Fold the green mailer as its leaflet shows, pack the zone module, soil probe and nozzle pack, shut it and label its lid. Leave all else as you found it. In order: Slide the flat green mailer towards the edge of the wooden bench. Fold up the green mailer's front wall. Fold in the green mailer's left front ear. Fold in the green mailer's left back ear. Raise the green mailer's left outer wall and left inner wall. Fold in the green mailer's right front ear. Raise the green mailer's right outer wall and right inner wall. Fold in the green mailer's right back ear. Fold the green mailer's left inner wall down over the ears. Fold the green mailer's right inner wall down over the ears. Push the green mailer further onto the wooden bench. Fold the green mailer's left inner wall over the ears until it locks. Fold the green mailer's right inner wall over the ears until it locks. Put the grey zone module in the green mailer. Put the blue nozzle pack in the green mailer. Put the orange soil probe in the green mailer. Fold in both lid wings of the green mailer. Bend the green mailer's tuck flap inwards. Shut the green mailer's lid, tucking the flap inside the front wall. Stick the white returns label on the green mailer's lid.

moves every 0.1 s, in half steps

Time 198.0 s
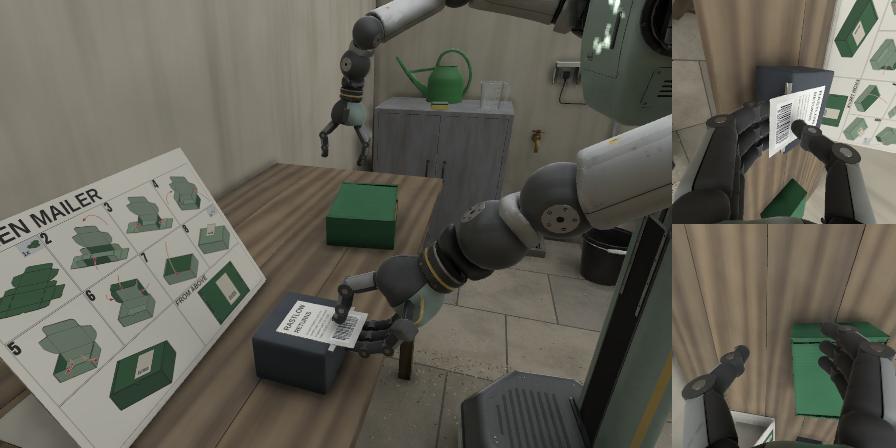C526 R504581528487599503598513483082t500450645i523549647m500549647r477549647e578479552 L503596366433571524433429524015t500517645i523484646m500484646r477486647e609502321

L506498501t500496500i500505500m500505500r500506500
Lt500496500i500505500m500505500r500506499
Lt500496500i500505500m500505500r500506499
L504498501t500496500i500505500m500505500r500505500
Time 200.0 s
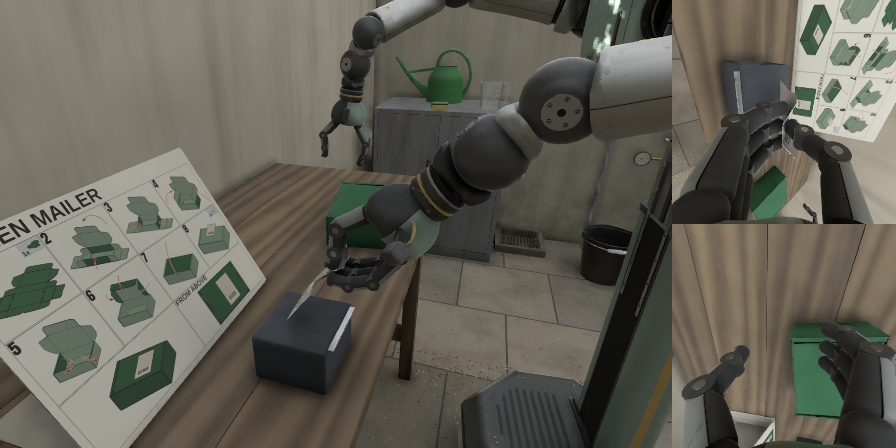C526 R504581528487599503598513483082t500450645i523549647m500549647r477549647e578479552 L500573368433571524433429524000t500509644i523496646m500493647r477498646e614500319

hold
L503500503
L501500504
hold
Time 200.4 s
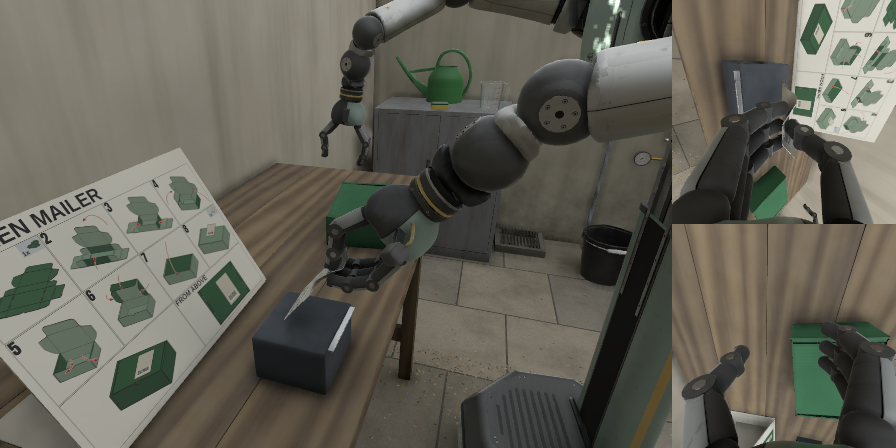C526 R504581528487599503598513482082t500450645i523549647m500549647r477549647e578479552 L499573368433571524433429524000t500509644i523496646m500493647r477498646e614500319

hold
hold
L511498545500498500500
L519498590500496500500
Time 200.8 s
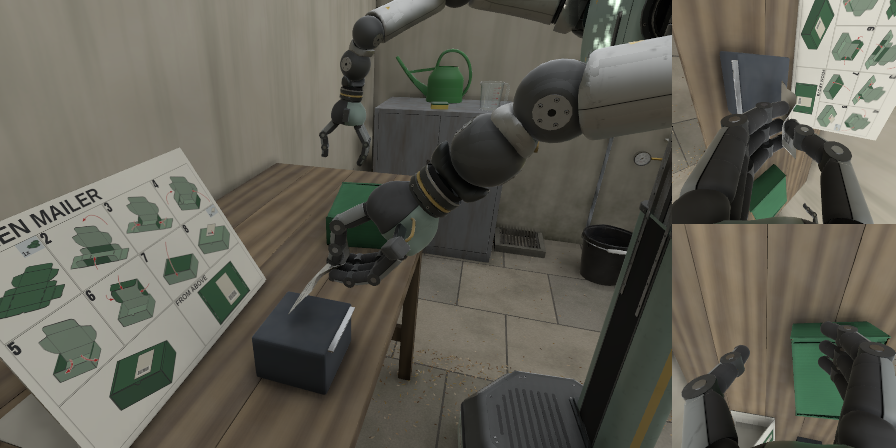C526 R504581528487599503598514482082t500450645i523549647m500549647r477549647e578479552 L501573374433571523433429523000t500509644i523496646m500493647r477498646e613500320

L523498608500496500500
L523500608498496500500
L522502604498496500500
L522500602500496500500
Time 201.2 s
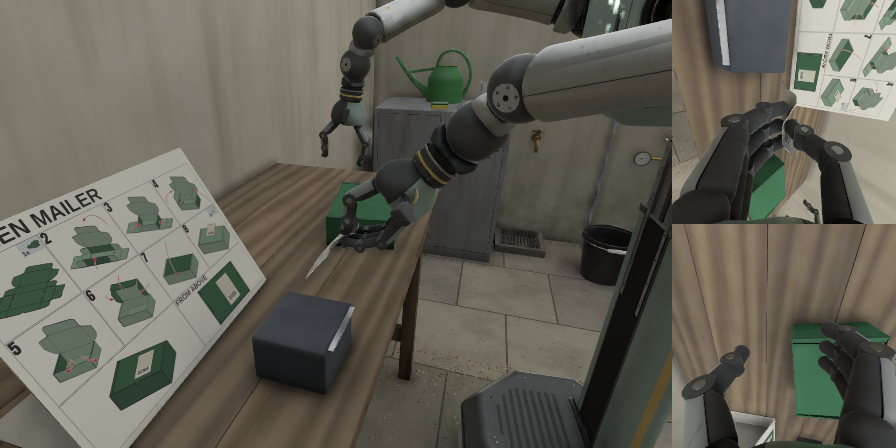C526 R504581528487599503598513482082t500450645i523549647m500549647r477549647e578479552 L505574398433571520432430521000t500509644i523496646m500493647r477498646e601500323

L522500602500494500500e410494538
L522498604e404494549
L520498604498496500500e394494561
Re498508498 L522502604500496500500e391492576
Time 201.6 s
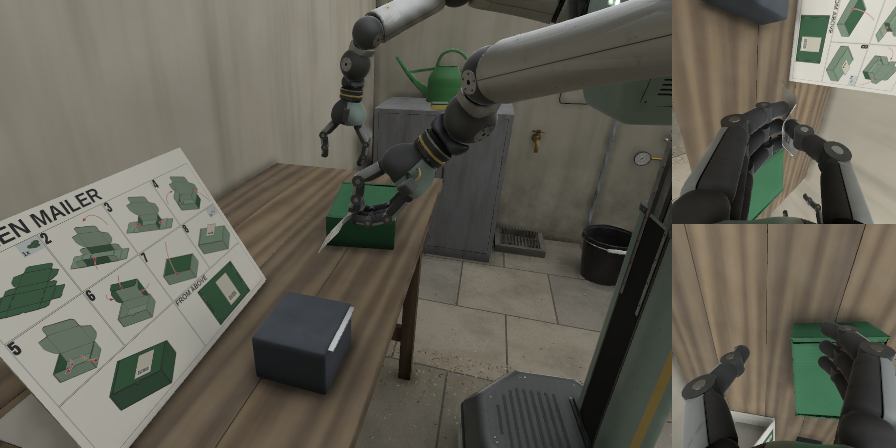C526 R504581528487599503598514483082t500450645i523549647m500549647r477549647e578478552 L510574420432571518432429519000t500509644i523496646m500493647r477498646e581499333

L522500604500496500500e389488595
L522500602498494500500e388490616
L520498604m500503499e397490632
L522500604500494500500e406494647
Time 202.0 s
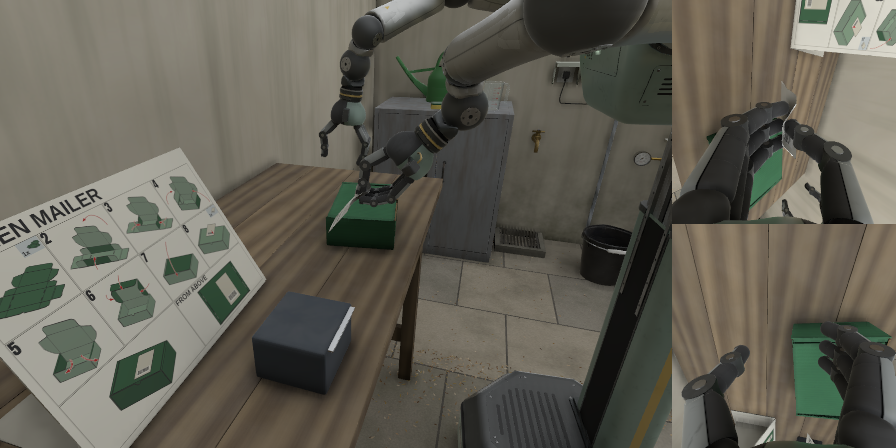C526 R504581528487599503598513483082t500450645i523549647m500549647r477549647e578479552 L514575442431571515431429518000t500509644i523496646m500493647r477498646e557496357

L522500602500494500500e423484655
L523498608500494500500e441452674
L524500605e461438680
L524498603498494500500e486436673
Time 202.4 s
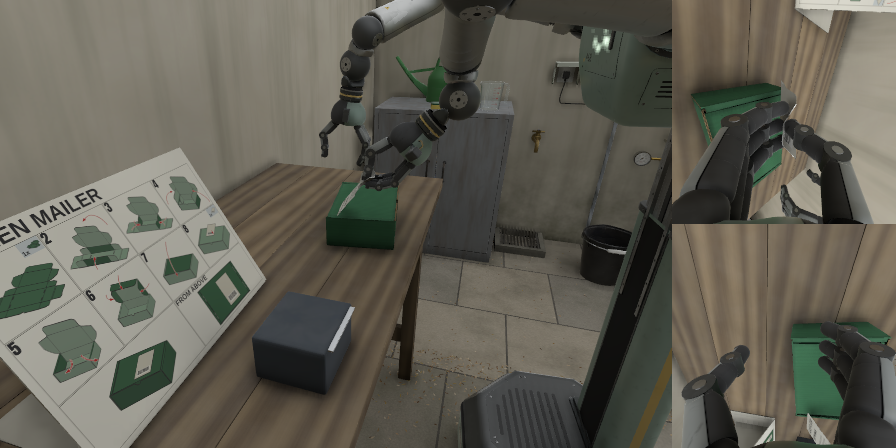C526 R504581528487599502598513482082t500450645i523549647m500549647r477549647e578479552 L518575465430571513431429515000t500509644i523496646m500493647r477498646e544488394

L524500603500494500500e507440666
L524502603500494500500e526444660
L521502598e538454639
L519504588500496500500e541472618
